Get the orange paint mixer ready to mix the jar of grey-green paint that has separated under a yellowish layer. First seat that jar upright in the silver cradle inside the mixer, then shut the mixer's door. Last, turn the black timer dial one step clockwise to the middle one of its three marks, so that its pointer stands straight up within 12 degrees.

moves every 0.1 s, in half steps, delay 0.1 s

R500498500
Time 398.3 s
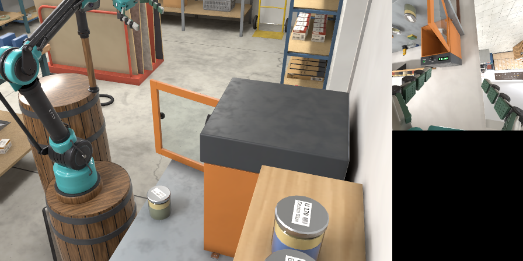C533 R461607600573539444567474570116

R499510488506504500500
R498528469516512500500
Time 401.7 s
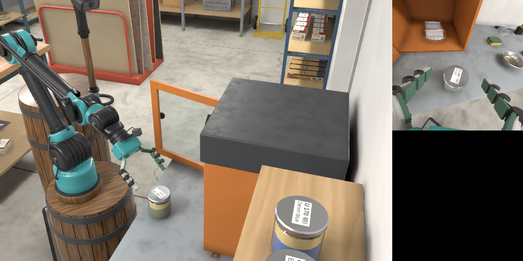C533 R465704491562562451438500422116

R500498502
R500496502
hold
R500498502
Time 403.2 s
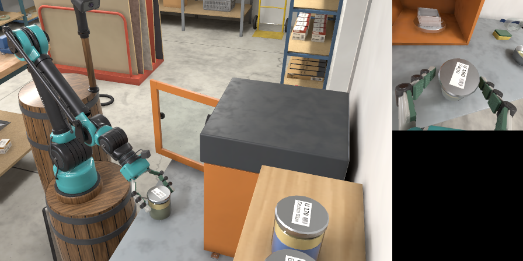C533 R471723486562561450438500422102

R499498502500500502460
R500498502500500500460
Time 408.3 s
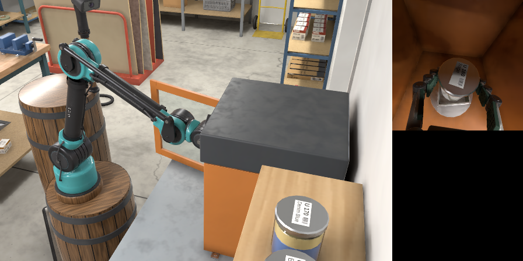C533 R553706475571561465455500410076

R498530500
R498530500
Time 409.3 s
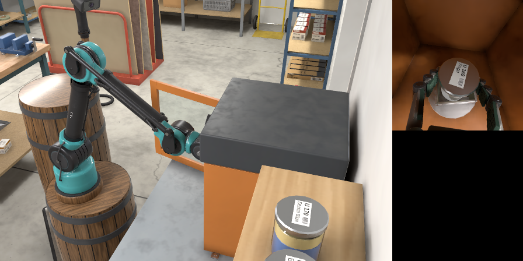C533 R553715475571561465455500410076

hold
R498496500
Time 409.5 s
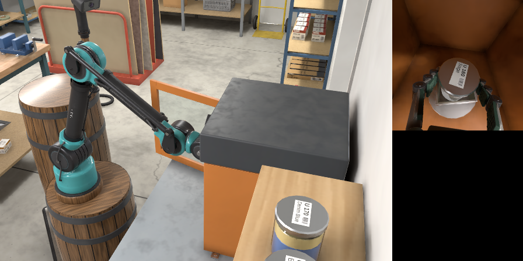C533 R553715475571561465455500410083

hold
hold
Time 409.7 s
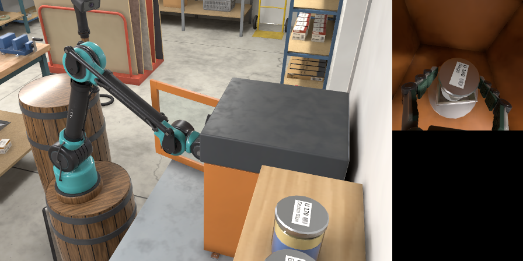C533 R553715475571561465455500410102

hold
R476478510
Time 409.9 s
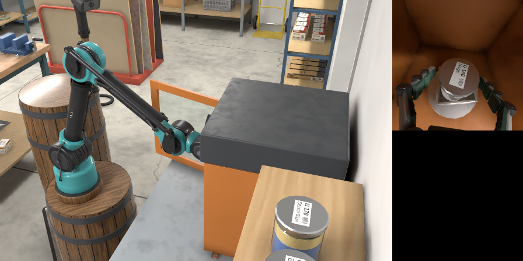C533 R553715475571561465455500410102

R452458523
R432440534
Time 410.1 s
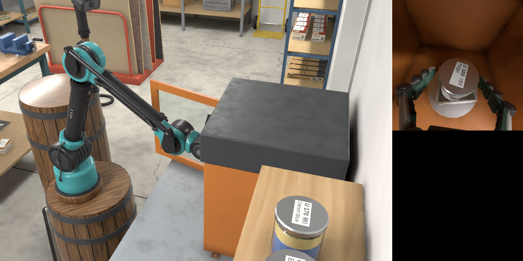C533 R550712477571561465455500410102

R421430539500500500485
R412422545
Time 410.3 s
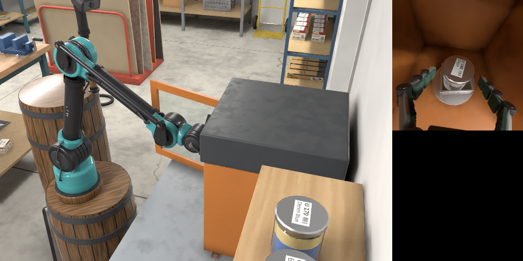C533 R543706480571562465455500410102

R411420546500500500472
R409418546
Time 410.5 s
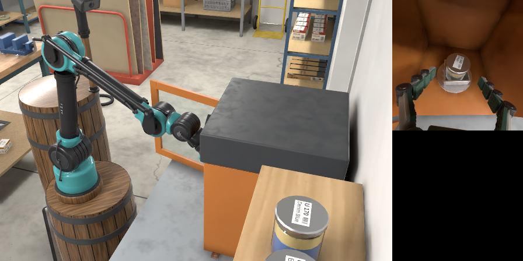C533 R533698485570562465455500410102

R409418546500500500460
R413418549
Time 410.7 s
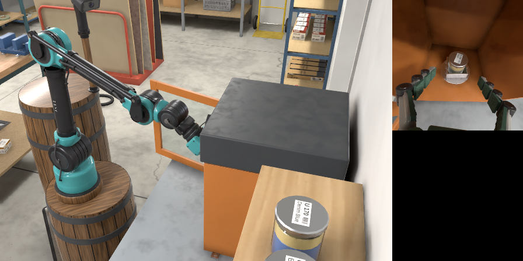C533 R523689490570562465455500410094

R419418556500502500462
R428416564502506501500
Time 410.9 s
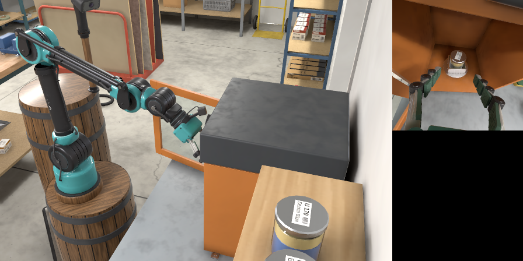C533 R514680496570562465455500411068

R433416571503508505480
R444416578504508507500
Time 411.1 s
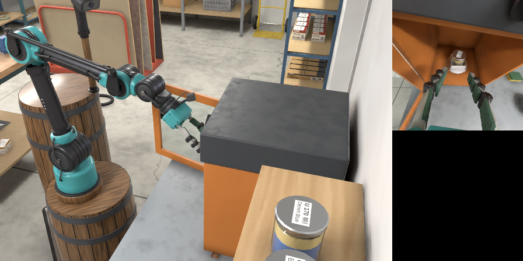C533 R506672503568564464453501412049

R449414583504508507486
R451414585506510507500
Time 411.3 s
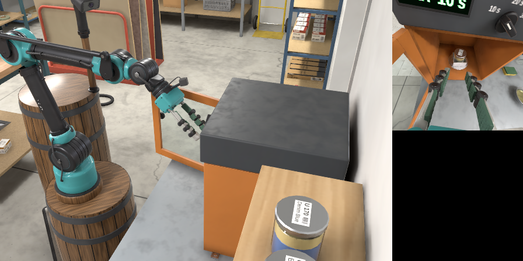C533 R500663511565566463450500413039

R454416586506510507487
R466424591506510507500
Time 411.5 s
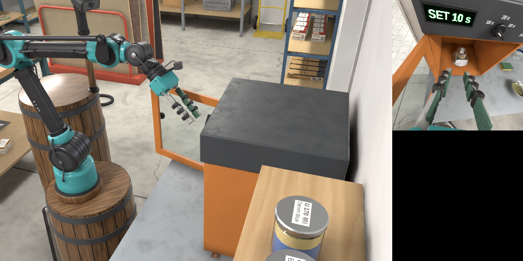C533 R495654520562569462447501415029

R478432599506510507495
R499450608504510507500
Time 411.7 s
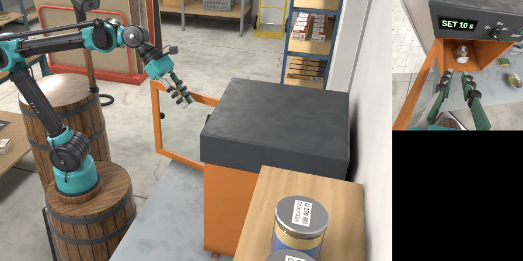C533 R491646530558571461444501417021

R518468611504508507500
R533484611506506507500
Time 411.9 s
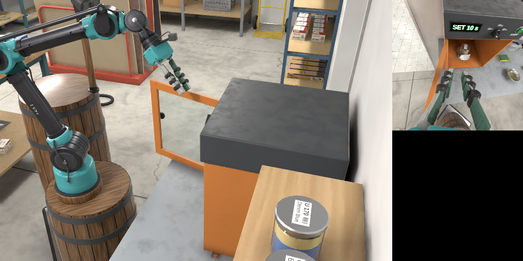C533 R491641542555573459441500420021

R537498606506506507500
R533526582
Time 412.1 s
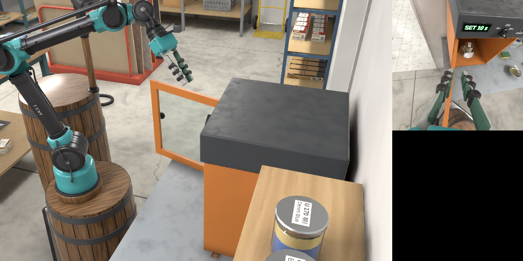C533 R494640553552575459439500421021

R524552554503502503500
R511562528502502501500
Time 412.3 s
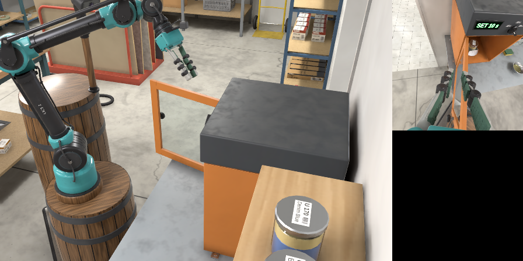C533 R498644561551576459437500422021

R505554511
R499532502
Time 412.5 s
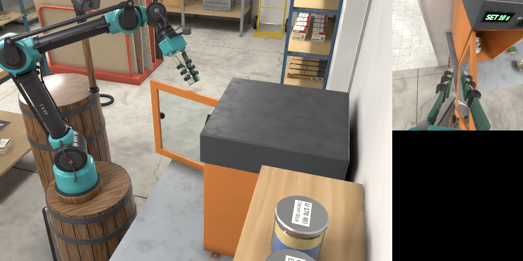C533 R499651563550576459437500423021

R498510500
hold
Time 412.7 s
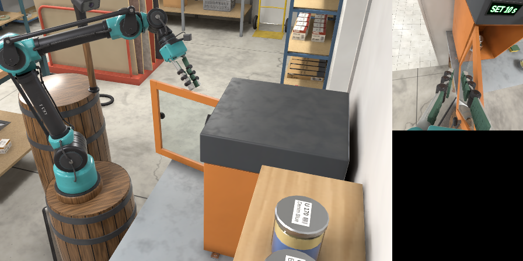C533 R499654563550576459437500422021

hold
hold
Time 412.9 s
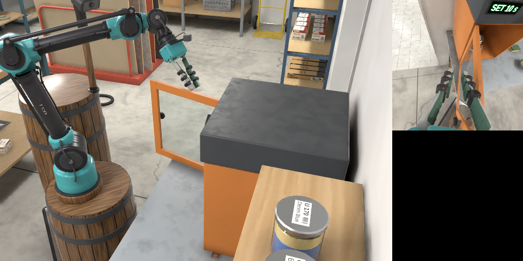C533 R499654563550577459437500422021

hold
R500498502
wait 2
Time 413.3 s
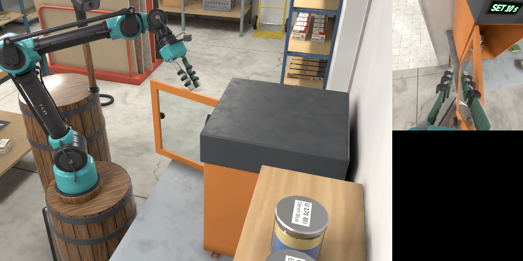C533 R499654563550577459437500422021

hold
R485500481
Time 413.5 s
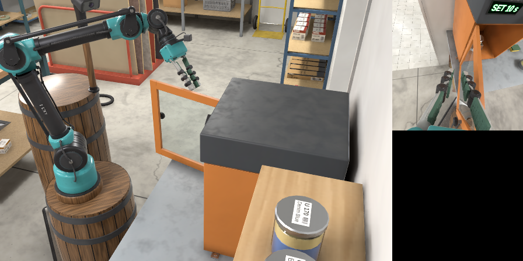C533 R499654563550577459437500422021

R467500461
R458498447500498500500
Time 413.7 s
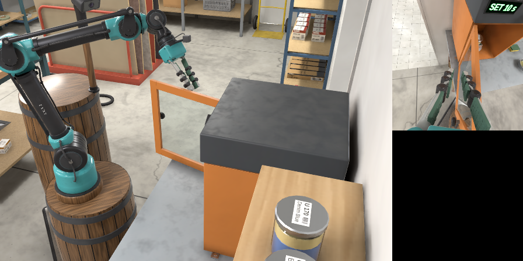C533 R496654559550577459437500422021

R458498441
R457498430498498499500
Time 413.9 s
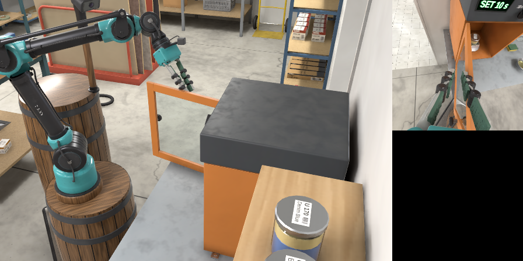C533 R492654553550577460438500422020

R459498422497496495500
R467498411494496493500
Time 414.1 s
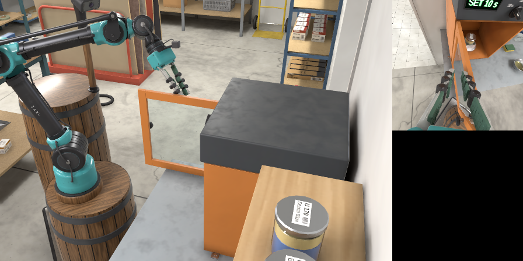C533 R487654544552576461439501421020

R477498403492498492500
R491500401492498492500
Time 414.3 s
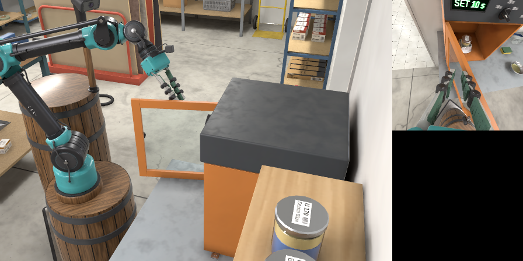C533 R485654534555573460440500420020

R503500400492498492500
R518498400491498490500
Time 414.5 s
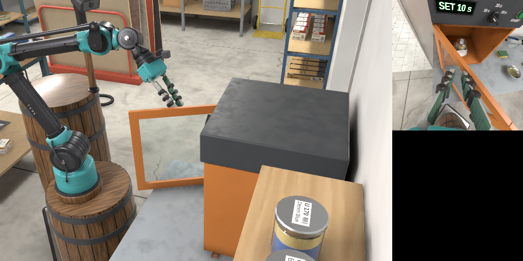C533 R485655523558571459441500419020

R529498404491498490500
R543498409492498492500
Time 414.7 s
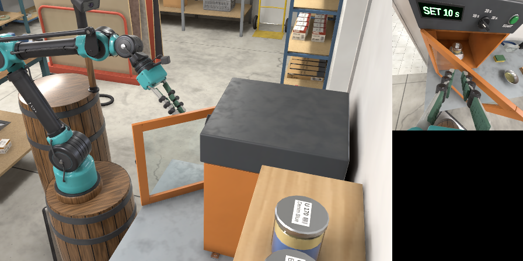C533 R488655513561567458442500418020

R555500416494498491500
R562500426494498491500
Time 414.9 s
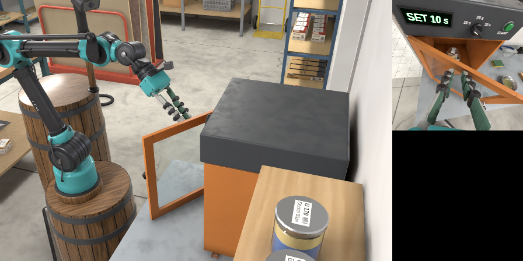C533 R494655503563565457443501418021

R561500439492498492500
R553498458494498493500
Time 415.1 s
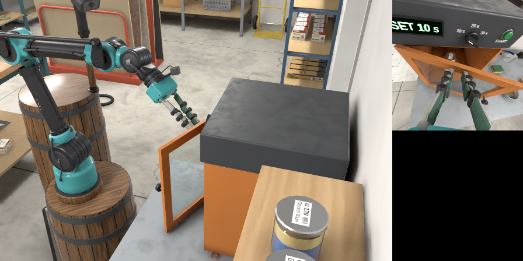C533 R500655496565562456444500417021

R544498472496498493500
R536498480497498495500
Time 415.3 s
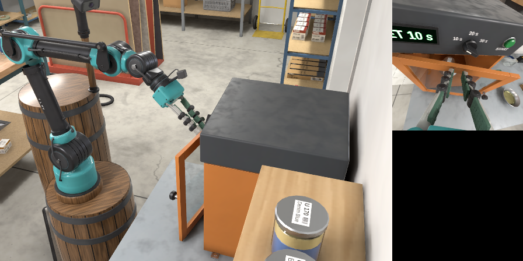C533 R505655493567559456445501417021

R528498487497498497500
R515498494
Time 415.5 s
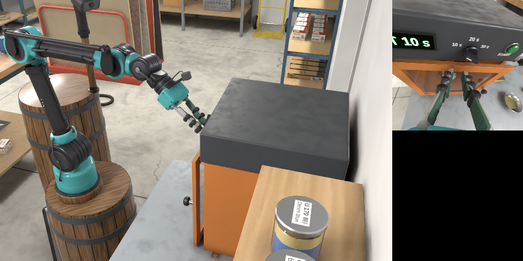C533 R509655491568558456446500416021

R504498499
hold
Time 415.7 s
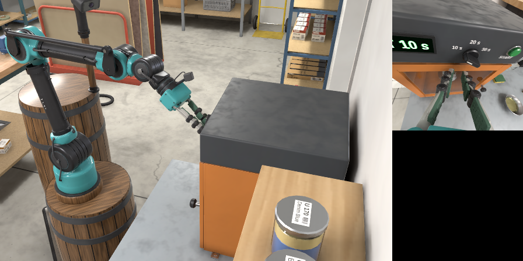C533 R509655491568558456446500416021

hold
R486488503477494506503
R475476506452486514506
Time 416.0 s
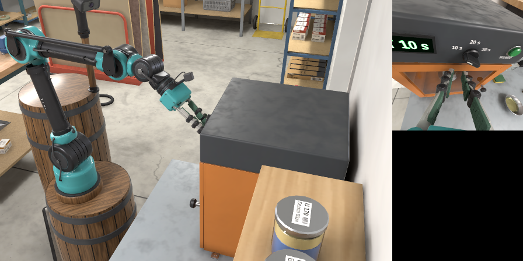C533 R509655491568557455446498416021

R467472508442482517500
R469472508440482517506
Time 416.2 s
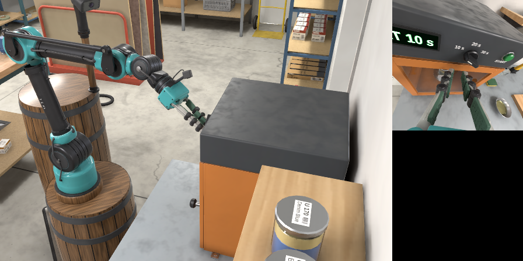C533 R506652492568552448452478415026

R476472504441482519500
R486470502441482519500
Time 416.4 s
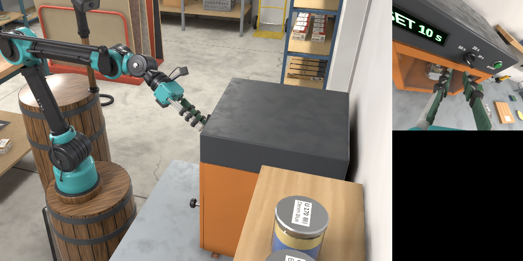C533 R503649492569544442460456419028

R496470499440482517500
R501472498442482517500
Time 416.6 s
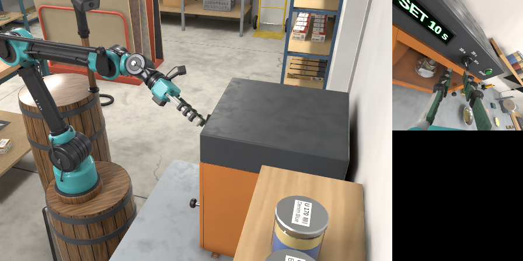C533 R502646492570536438469437429028

R508478492450484515500
R515486486460488512500
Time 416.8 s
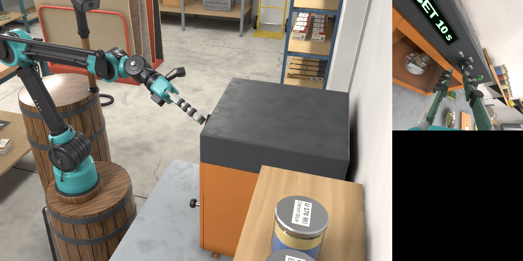C533 R502644492572527436478422442028

R520496482477494506500
R522500480492498502472
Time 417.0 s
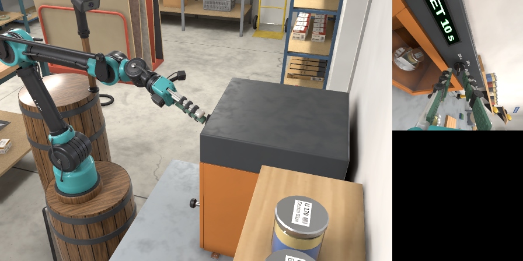C533 R504643490574522436484414452028

R514502488
hold
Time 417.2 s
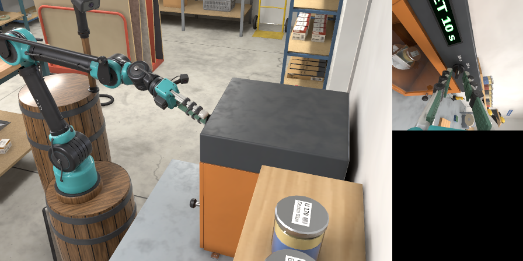C533 R507643488574521436484413453028

R499498502
hold
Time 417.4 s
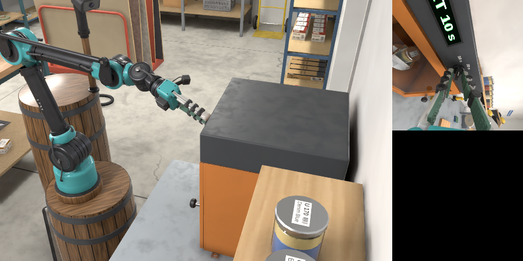C533 R507643488574521436484413453011

hold
hold
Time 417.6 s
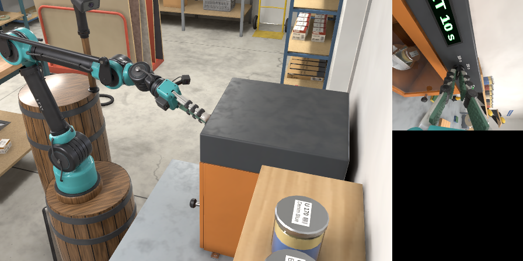C533 R507643488574521436484413453010

hold
hold
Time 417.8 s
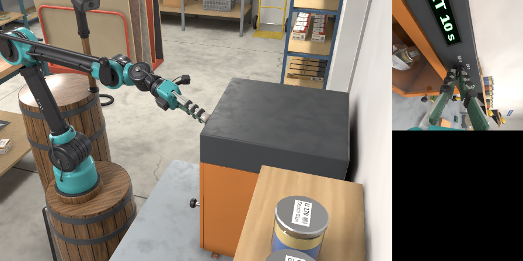C533 R507643488574521436484413453010

hold
R498496500521500493500
R498496500544500485500
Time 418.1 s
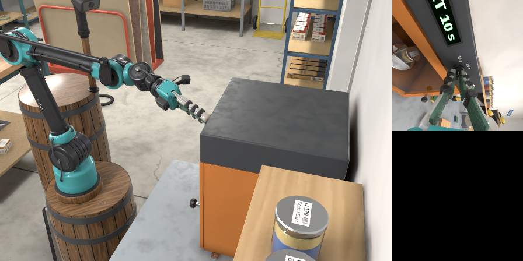C533 R507643488574522436483414451010

R498496499553500480500
R498496499553502480500
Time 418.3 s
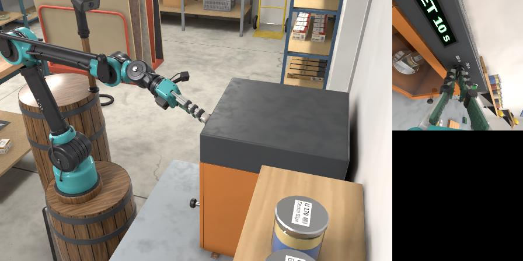C533 R507643487576529442479426436010

R498498499553504480500
R498498499555504480500
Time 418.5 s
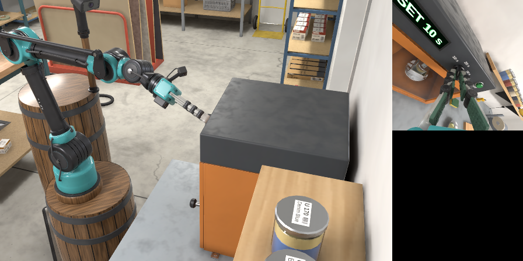C533 R507643487578535449475442422010

R498498499555504482500
R498498499553504482500
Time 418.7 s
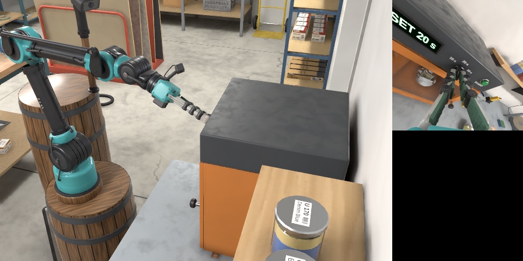C533 R506642487581539456471461412010

R498500500551504483500
R498500500548502486500
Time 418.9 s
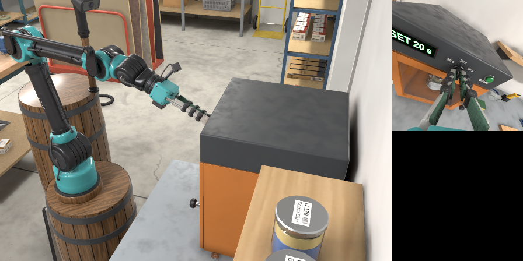C533 R506642486584541464469481407010

R499500502531502490500
hold
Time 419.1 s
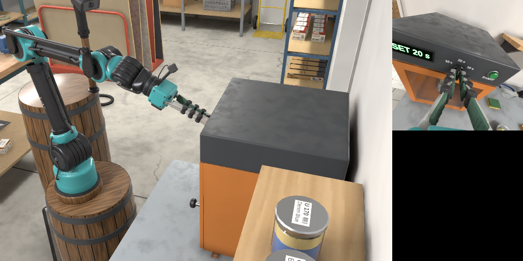C533 R506642486586541471469498405010

hold
hold
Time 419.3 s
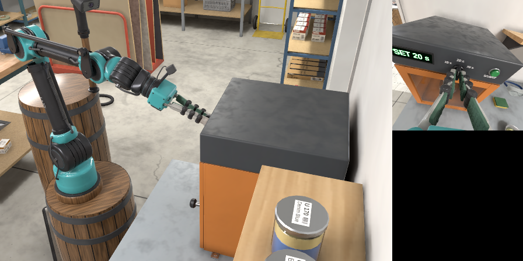C533 R506642486586541471468500405010

R501500504500502502524
hold
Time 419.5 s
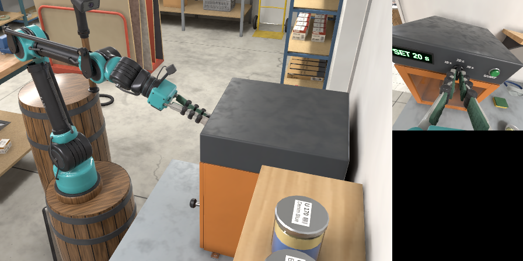C533 R506642486586541471468500405010

R499500504500500502500
hold
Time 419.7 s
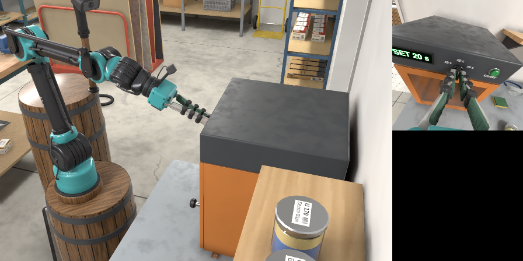C533 R506642486586542470468500405012

hold
R500498500
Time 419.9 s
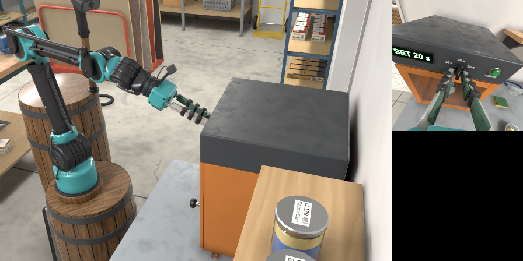C533 R506643487586542471468500405033

hold
hold
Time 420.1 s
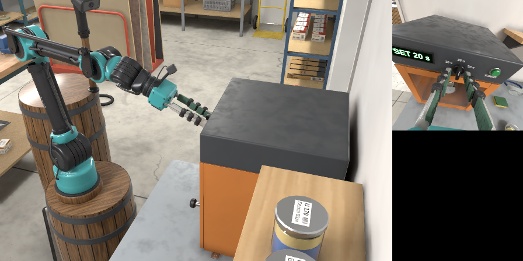C533 R506643486586542471468500405034

R487492505500500500519
R464480513
